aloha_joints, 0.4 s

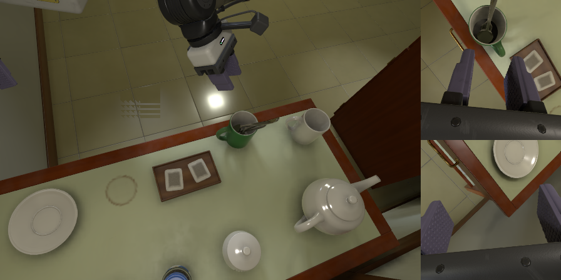R joints 146 -4 -130 118 -98 21 40, 420 107 246, 44 39 -81, 89 -10 44, 94. L joints 107 103 -91 135 -118 110 -87, 302 557 241, 18 55 -82, 95 -32 0, 36. Torso joints 238. Base. Camera 641 508 635, -42 6 -90, -9 99 10
[1.874, 1.798, -1.589, 2.348, -2.055, 1.914, -1.513, 0.38, 2.548, -0.076, -2.269, 2.064, -1.719, 0.363, 0.704, 1.00, 0.238, 0.000, 0.000, 0.000]

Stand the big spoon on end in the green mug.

[1.877, 1.793, -1.581, 2.352, -2.046, 1.926, -1.507, 0.38, 2.548, -0.076, -2.269, 2.064, -1.719, 0.363, 0.703, 1.00, 0.238, 0.000, 0.000, 0.000]
